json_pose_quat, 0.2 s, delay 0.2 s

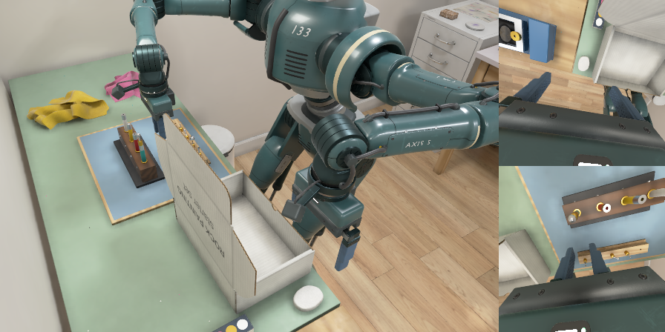R 443 -82 148, 0 1 -100, -3 -100 -1, 28. L 365 461 249, 0 0 -100, 0 -100 0, 110. Base. Camera 699 762 801, -40 -63 -67, -85 52 2
{"right": {"position": [0.443, -0.082, 0.148], "rotation": [0.007, -1.000, 0.016, -0.001], "gripper": 0.028}, "left": {"position": [0.365, 0.461, 0.249], "rotation": [0.000, 1.000, 0.000, 0.000], "gripper": 0.110}, "base": [0.000, 0.000, 0.000]}

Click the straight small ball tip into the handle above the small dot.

{"right": {"position": [0.363, -0.069, 0.115], "rotation": [0.001, -1.000, 0.017, 0.000]}}
